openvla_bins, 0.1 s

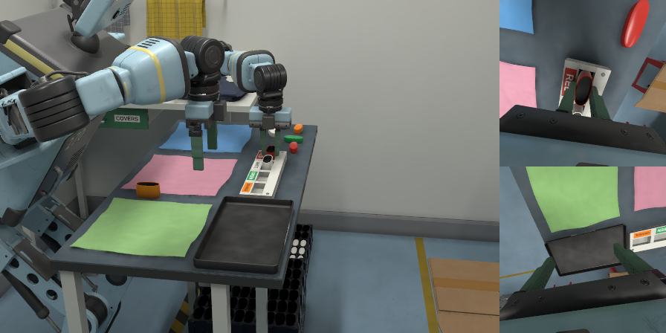R -92 -27 1270, 2 93 38, 18 -37 91, 110. L 58 -44 1697, 2 92 38, 98 5 -17, 25. Base. Camera 642, -2 -93 -38

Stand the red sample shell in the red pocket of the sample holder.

128 128 128 128 128 128 255 128 128 128 128 128 128 105 128 128 128
